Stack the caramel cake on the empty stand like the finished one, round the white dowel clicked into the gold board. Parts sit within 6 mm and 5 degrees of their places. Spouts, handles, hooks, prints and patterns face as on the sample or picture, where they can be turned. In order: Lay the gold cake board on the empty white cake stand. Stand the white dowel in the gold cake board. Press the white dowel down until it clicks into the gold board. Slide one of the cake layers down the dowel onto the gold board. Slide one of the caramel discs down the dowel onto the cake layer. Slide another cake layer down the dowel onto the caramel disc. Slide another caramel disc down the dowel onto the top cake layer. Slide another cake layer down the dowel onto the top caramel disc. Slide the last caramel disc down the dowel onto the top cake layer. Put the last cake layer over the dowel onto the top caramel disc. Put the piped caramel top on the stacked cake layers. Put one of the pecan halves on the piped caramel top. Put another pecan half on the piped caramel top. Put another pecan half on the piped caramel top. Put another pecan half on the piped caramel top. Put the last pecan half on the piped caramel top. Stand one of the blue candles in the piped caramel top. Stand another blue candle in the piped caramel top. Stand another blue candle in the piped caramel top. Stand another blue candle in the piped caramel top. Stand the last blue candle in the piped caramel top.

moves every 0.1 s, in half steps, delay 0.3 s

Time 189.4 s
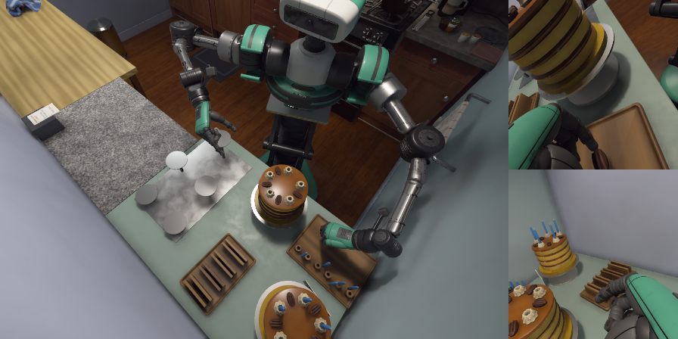C561 R479655361570565471464497407060t515495624i515598625m506544574r490540566l478539560e430641479 L569705298499600499590500455016t515474624i516430625m506456567r490459560l478460554e634645355

L463402555501460501500
L459410559501460501500
L457414560501460501500
L455422560501460501500
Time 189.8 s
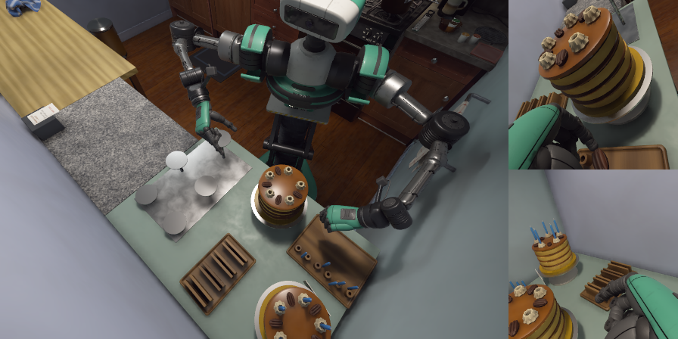C561 R479655361570565471464497407060t515495624i515598625m506544574r490540566l478539560e430641479 L563684308500600498598500483016t515474624i516430625m506456567r490459560l478460554e646635362

L452432560503460500500e505460512
L449440560503460500500e494458505
L449454560500460500500e490458504
L448474558501460499500e483460499
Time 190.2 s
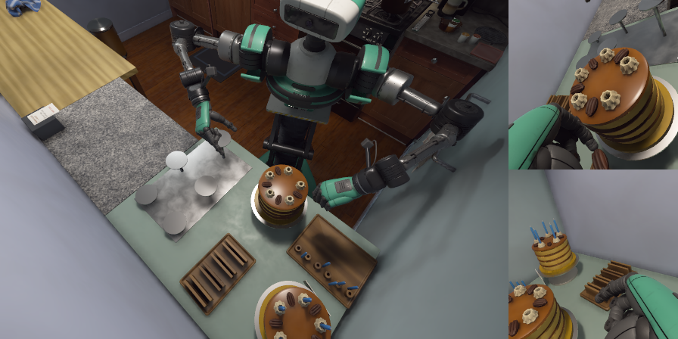C561 R479655361570565471464497407060t515495624i515598625m506544574r490540566l478539560e430641479 L554667320500600498599501511016t515474624i516430625m506456567r490459560l478460554e649628365

L448490550501460501500e476464495
L454512542501462501500
L466524528500470500500
L478524517500480500500
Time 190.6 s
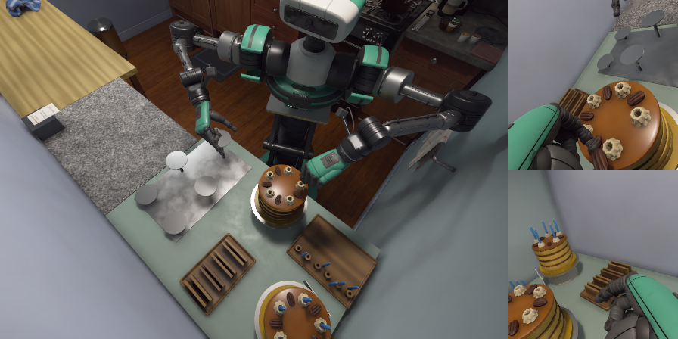C561 R479655361570565471464497407060t515495624i515598625m506544574r490540566l478539560e430641479 L543659332501600498592500539016t515474624i516430625m506456567r490459560l478460554e646620365

L490514507500490500500
hold
L501500501
hold
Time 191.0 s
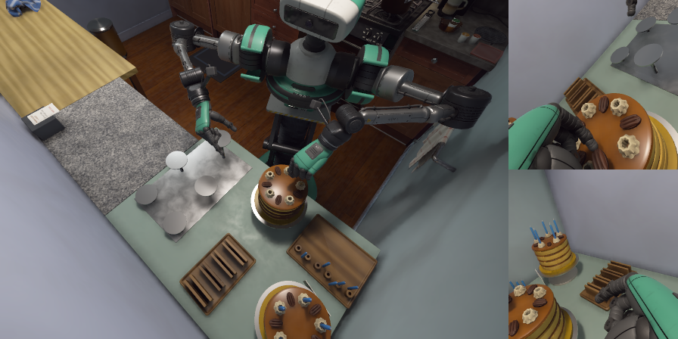C561 R479655361570565471464497407060t515495624i515598625m506544574r490540566l478539560e430641479 L537663337501600498583500556016t515474624i516430625m506456567r490459560l478460554e642617363

L500500500
L501504499500498500500
L503510500
L504520502
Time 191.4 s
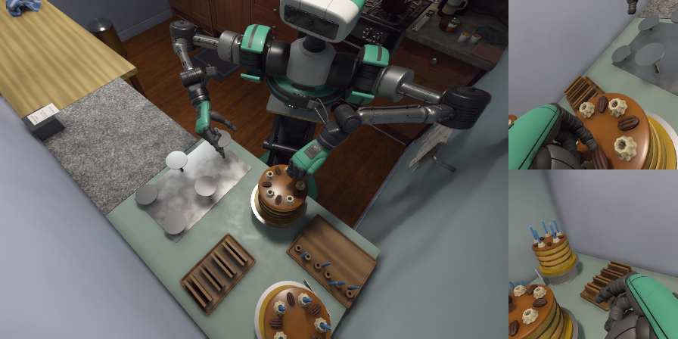C561 R479655361570565471464497407060t515495624i515598625m506544574r490540566l478539560e430641479 L537663338501600498583500556016t515474624i516430625m506456567r490459560l478460554e642617363

L504524502t501497499i500503499
L503522500t500499500i500501500
L500514500t500501500i500499500
L500508500t500501500i500499500
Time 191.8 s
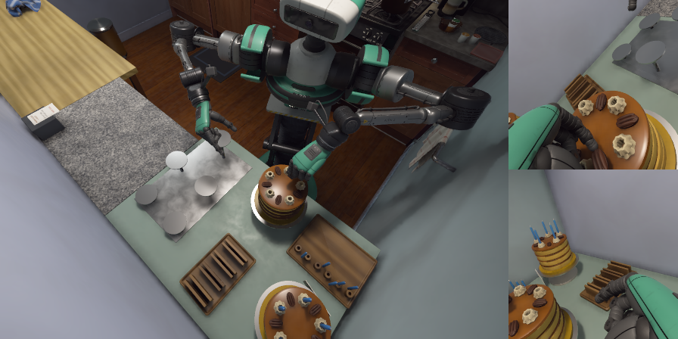C561 R479655361570565471464497407060t515495624i515598625m506544574r490540566l478539560e430641479 L537666338501600498582500557016t515474624i516430625m506456567r490459560l478460554e642619363

Lt500502500i500498500
Lt500502500i500497500
Lt500506500i500495500m500500501r500500501l500500501
Li500497500m500501504r500500502l500500502
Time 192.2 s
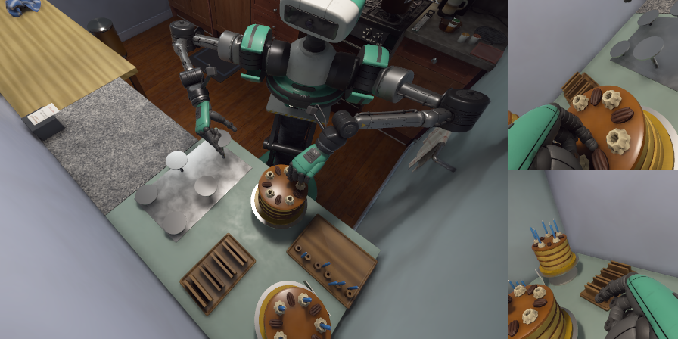C561 R479655361570565471464497407060t515495624i515598625m506544574r490540566l478539560e430641479 L537669337501600498582500557018t515476624i515429625m506456567r490459560l478460554e642620363

Lm500501505r500500503l500500503
L500498500m500500505r499500503l500500502
L500492500l500500502
L501484499r500500502
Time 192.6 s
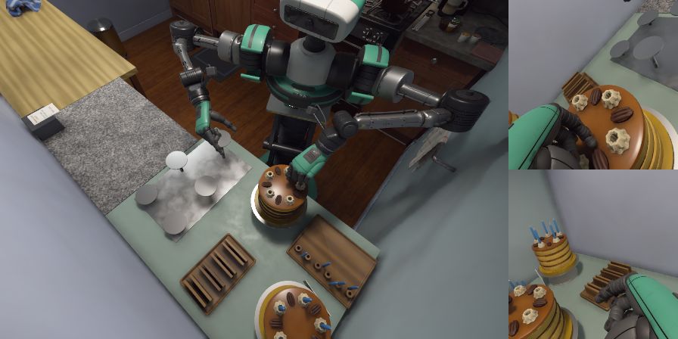C561 R479655361570565471464497407060t515495624i515598625m506544574r490540566l478539560e430641479 L538669338501600498582500557025t515481624i515425625m506457570r490459561l478460556e642620363

L505472490500496500500m500500501r500500502
L508466479499492501500t500497500i500502500l501501502
L518474460499488501500t500491500i500508500e507492507
L526490442499484501500t500489500i500511500e510496508
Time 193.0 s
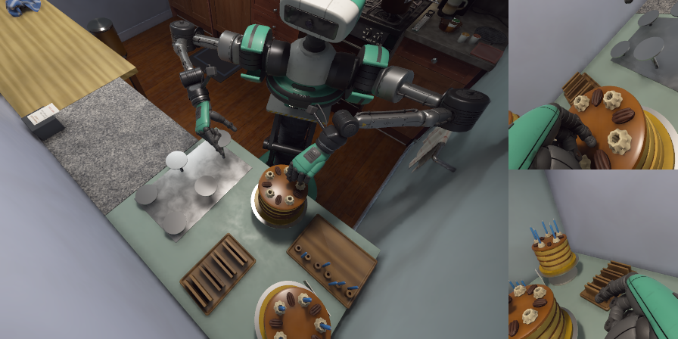C561 R479655361570565471464497407060t515495624i515598625m506544574r490540566l478539560e430641479 L538667337501600498582500557026t515482624i515425625m506456573r490459564l478460558e642619363

L529506436499484501500t500496499i500503499
L527516438499486501500t501487497i502513497m500500498r500500498l500500498
L526522436499488501500t500498500i500503500m500500501r500501500l500501500
L527526435499488501500t500494499i500507499m500500499l500500499
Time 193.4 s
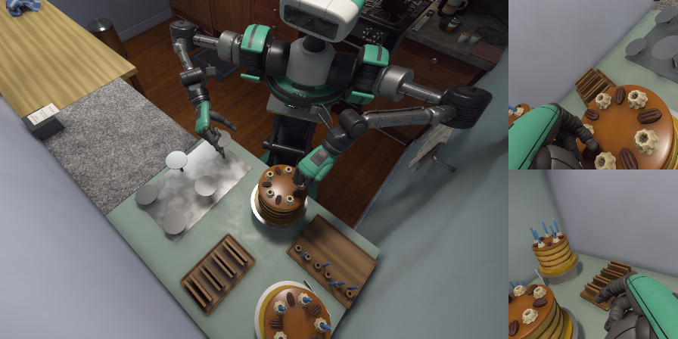C561 R479655362570565471464497407060t515495624i515598625m506544574r490540566l478539560e430641479 L542663328500600498576502564013t515473624i515433625m506456574r490459566l479461560e644619364

L531532426496486501500t499504502i498495502m500500501r500500501l500500501
L535540417496484501500t500499500i500501500
L537548410499482501500t501488497i502511497m500500498r500499498l500500498e495518491
L537554407499482501500t500501500i500499500m500500501r500500501l501500500e491516490
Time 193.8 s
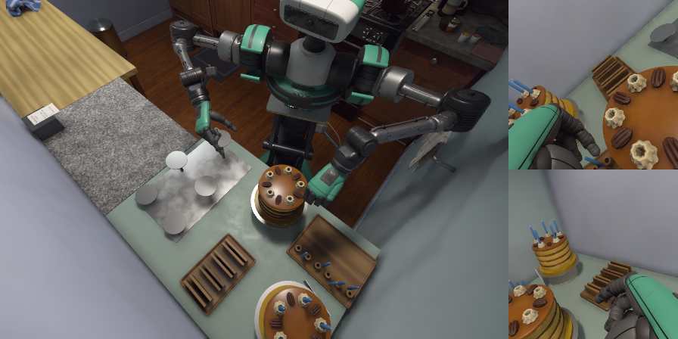C561 R479655361570565471464497407060t515495624i515598625m506544574r490540566l478539560e430641479 L547668315499600497570503571005t516467623i516439624m506457573r490460565l479461559e645622364

L537558407496482501500i499496501m500500501r500500501e485516487
L537560407496482501500l500500501
L534562412496480501500
L531564421497478500500
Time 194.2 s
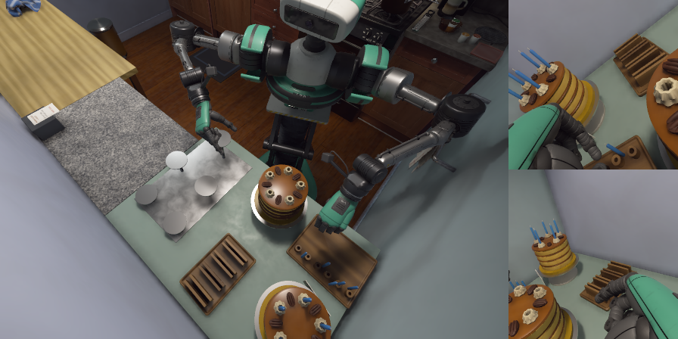C561 R479655361570565471464497407060t515495624i515598625m506544574r490540566l478539560e430641479 L555678296499600495561504579000t516464623i516441624m506457573r490460565l479461559e643626361

L521552443499482501500
L513534464499488501500
L506516483497494500500
hold
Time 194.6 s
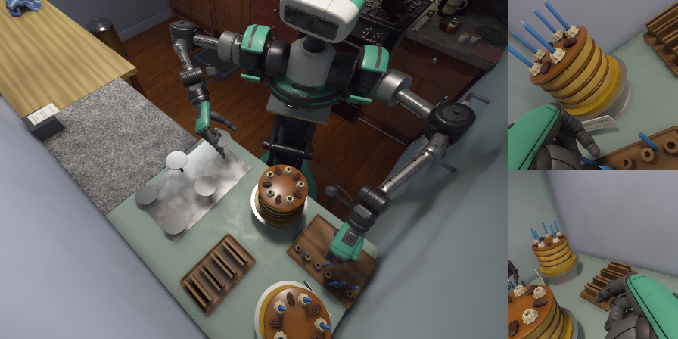C561 R479655361570565471464497407060t515495624i515598625m506544574r490540566l478539560e430641479 L563691278499600494549505587008t515470624i515437625m506456574r490460566l478461559e638631357

hold
hold
L497512500499498501500
L497524500
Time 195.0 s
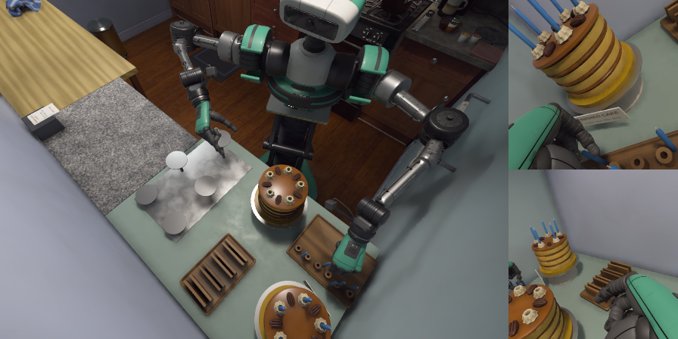C561 R479655361570565471464497407060t515495624i515598625m506544574r490540566l478539560e430641479 L564694275499600493546506589008t515470624i515437625m506456574r490460566l478461559e637632357

L499538501
L500540500t500498500i500501500
L500534500t500496500i500503500
L500522500t500496500
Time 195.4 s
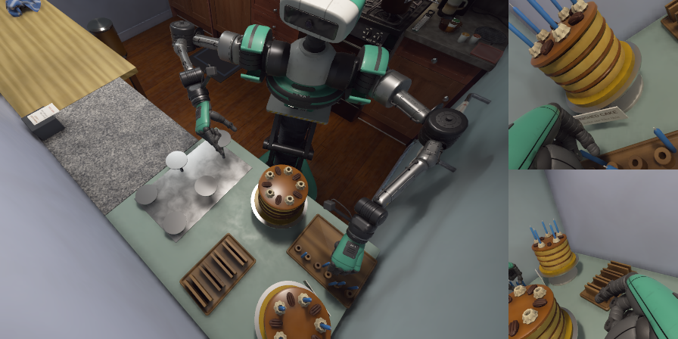C561 R479655361570565471464497407060t515495624i515598625m506544574r490540566l478539560e430641479 L563697275499600492545507589008t515470624i515437625m506456574r490460566l478461559e637634356

L499510501t500496500i500503500e496498498
L500504503t500496500i501504500
hold
Lt499496500i500504500
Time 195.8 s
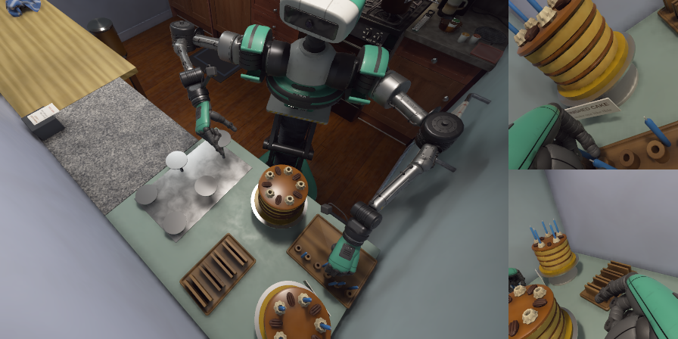C561 R479655361570565471464497407060t515495624i515598625m506544574r490540566l478539560e430641479 L563704275499600492545507589003t515466624i516440625m506457574r490460566l478461559e636636356

Lt499500500i500502500
L500498500t500497499i500503499m500500499r500500499
L500488500t501493497i501507497m500500497r500500497l501500497
L500472500t501492497
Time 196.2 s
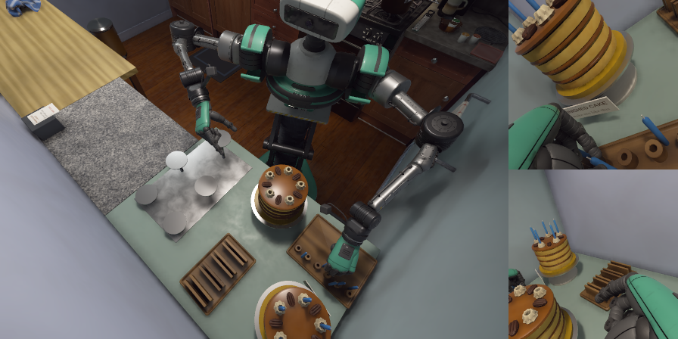C561 R479655362570565471464497407060t515495624i515598625m506544574r490540566l478539560e430641479 L563704275499600492545507589000t515463624i516443626m506457574r490460566l478461559e636636356

L500454500t501491498i501507498m500500497r500500497
L496442504500502500500i501507498m500500497r500500497l501499498
L482428516500504500500t501492498i501507498m500500497l501499498
L466416531500506500500t501496499i501504499m500500497r500500497l500500498e504464507
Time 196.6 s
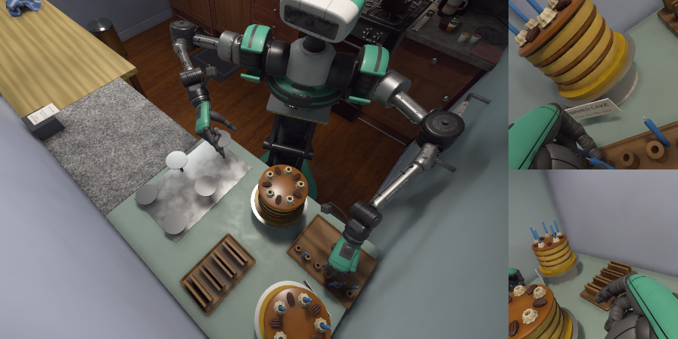C561 R479655361570565471464497407060t515495624i515598625m506544574r490540566l478539560e430641479 L563700275499600492545507589000t515462624i516444625m506456572r490460563l479461557e637634356

L452414546500508500500t501497499m500500497l500500498e497458506
L442416555500508500500t501496499m500500497r500499498l500499498
L435416559500506500500t501497499
L435426562501506499500
